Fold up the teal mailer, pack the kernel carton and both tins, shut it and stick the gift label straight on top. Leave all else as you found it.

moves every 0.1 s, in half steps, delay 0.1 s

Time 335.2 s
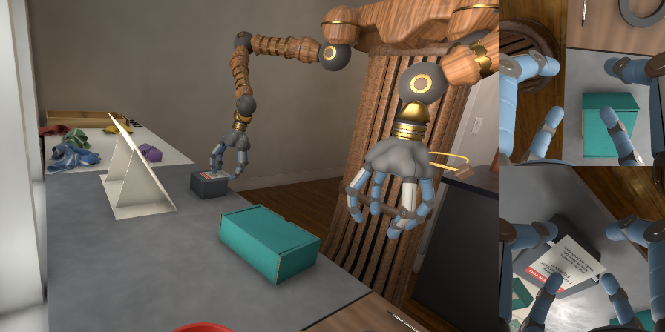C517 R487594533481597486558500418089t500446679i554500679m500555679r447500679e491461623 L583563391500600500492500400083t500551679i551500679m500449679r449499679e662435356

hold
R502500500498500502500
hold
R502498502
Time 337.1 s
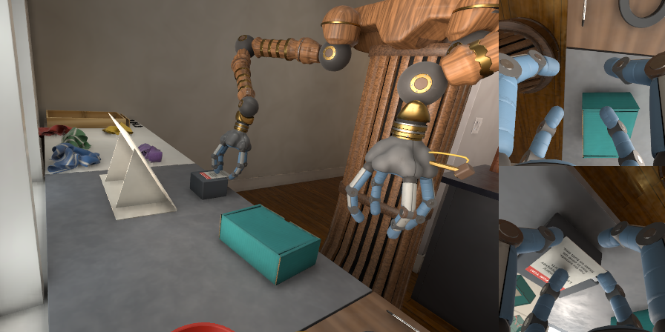C517 R487595533478596484557500418072t500455678i540500677m500546679r460500677e493463626 L583563391500600500492500400083t500551679i551500679m500449679r449499679e662435356

hold
Ri499500500
hold
R502498502
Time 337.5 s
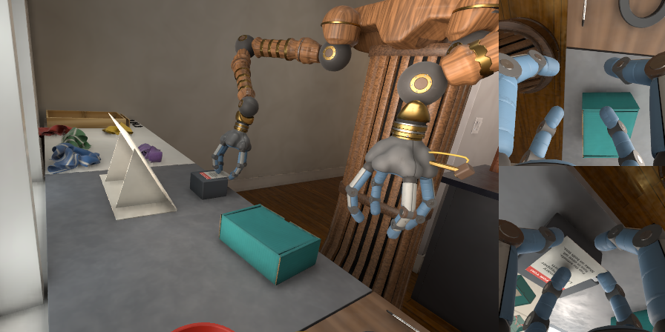C517 R487595533478596484557500418071t500456678i536500676m500546679r465500676e493463626 L583563391500600500492500400083t500551679i551500679m500449679r449499679e662435356

R502494502
R502488502
R502484502
R500480500t500505499i499500500m501490497r501500500
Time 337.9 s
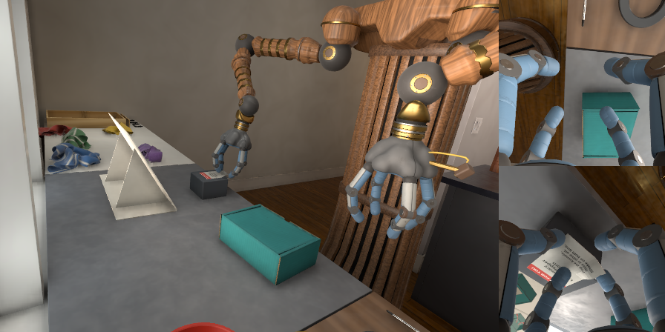C517 R487593533478596484557500418066t500458678i536500676m499544679r465500676e493462626 L583563391500600500492500400083t500551679i551500679m500449679r449499679e662435356

R500472502t500503500i498500500m501493498r502500500
R502464500m501496499
R504460500t500497502i506500503m500507503r494500503
R504466500m501509504
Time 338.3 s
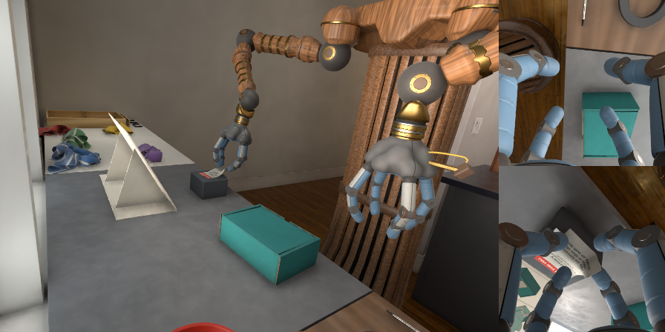C517 R487587533477596484557500418051t500463677i534500676m500533676r466500676e494457627 L583563391500600500492500400083t500551679i551500679m500449679r449499679e662435356

Rm500510504
hold
Rm500503501
R502498502
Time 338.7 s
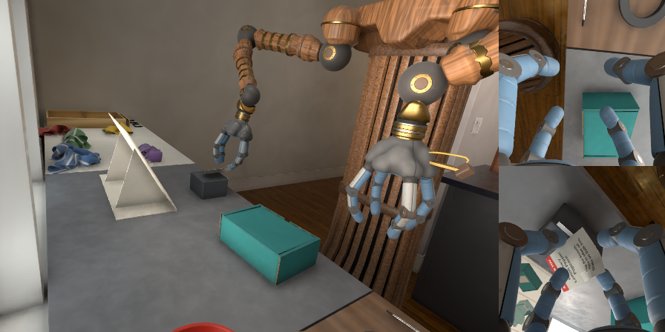C517 R487584533478596484557500418064t500460679i540500679m500543680r460500679e494453627 L583563391500600500492500400083t500551679i551500679m500449679r449499679e662435356

R502498502
Rm500499499
hold
Rm500498499
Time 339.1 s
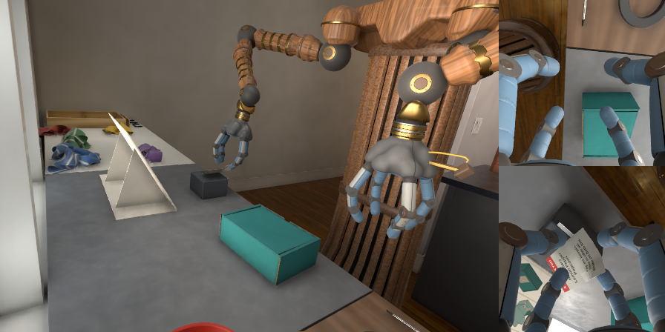C517 R487583533478596484557500418064t500460679i540500679m500544680r460500679e494453627 L583563391500600500492500400083t500551679i551500679m500449679r449499679e662435356

Rm500498499
R502498500
R502492500m500498499
R502484500
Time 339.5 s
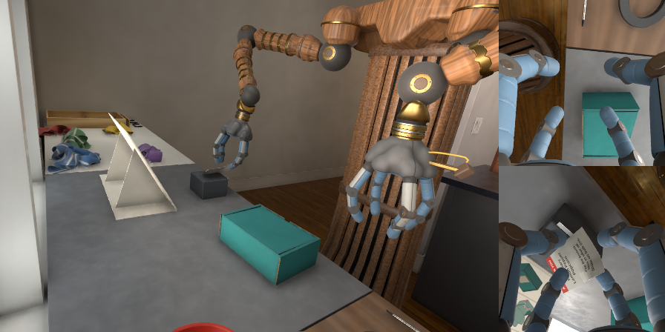C517 R487583533478596484557500418063t500460679i541500679m500542679r460500679e494453627 L583563391500600500492500400083t500551679i551500679m500449679r449499679e662435356

R502480502
R502478502m500499500
R502474500
R504472500
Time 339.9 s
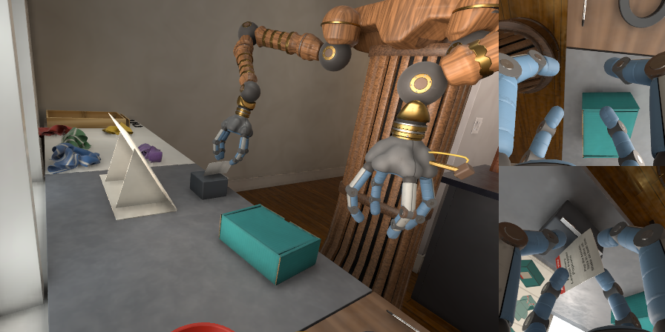C517 R487579533478596484557500418061t500460679i541500679m500541678r460500679e495449627 L583563391500600500492500400083t500551679i551500679m500449679r449499679e662435356

R502474500
R502476500m500500501
R502484502
hold
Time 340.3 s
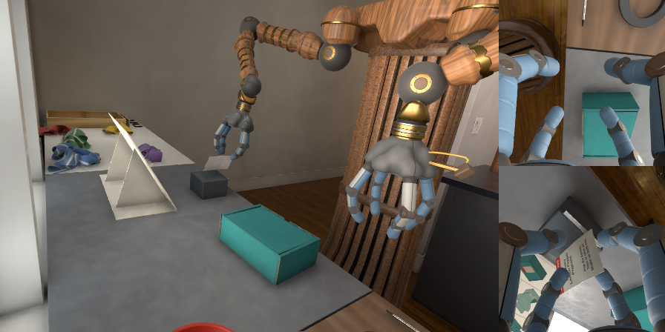C517 R487574533478596484557500418061t500460679i541500679m500540679r460500679e496443627 L583563391500600500492500400083t500551679i551500679m500449679r449499679e662435356

hold
hold
hold
R510490482t500503500i497500500m500499499r503500500
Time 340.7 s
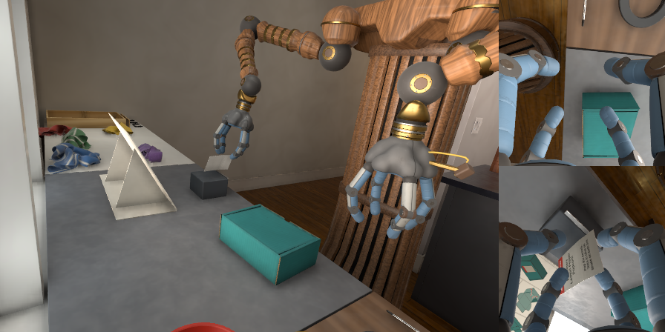C517 R487574533478596484557500418061t500460679i541500679m500541679r460500679e497442627 L583563391500600500492500400083t500551679i551500679m500449679r449499679e662435356

R520484460t500505500i495500500r505500500
R526484444t500505500i495500500
R530488434t500505500i495500500r505500500e458518436
R536492424t500502500i498500500r501500500e452526422
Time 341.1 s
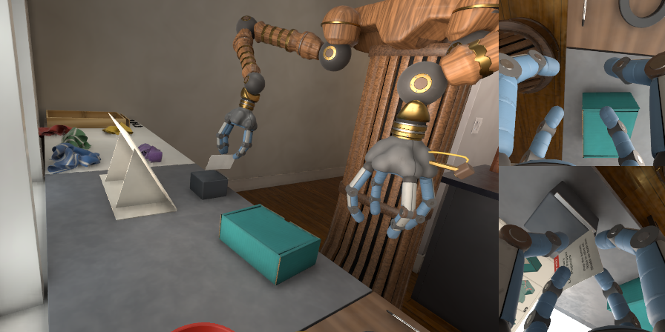C517 R491571524478596484557500418055t500465679i536500679m500539678r464500679e492444621 L583563391500600500492500400083t500551679i551500679m500449679r449499679e662435356

R539498418t500506497i491500496m500491497r509500496e449534412
R541498414t500514493i478500489m500477490r521500489
R541498414t500522488i467500481m500466482r533500481
R541498416t500520489i472500483m500470483r528500483
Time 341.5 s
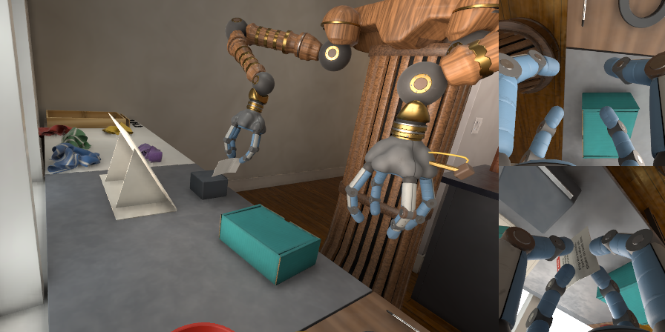C517 R499570505478596484557500418030t500475674i521500673m500525673r479500672e482450603 L583563391500600500492500400083t500551679i551500679m500449679r449499679e662435356

R539500416t500513494i482500490m501482491r517500491
R541498414t500483510i524501514m501520513r475501515e475530390
R541498414t500482510i528501515m499525515r469502517e481524388
R539498414i523500511m499529514r467502515e487526394
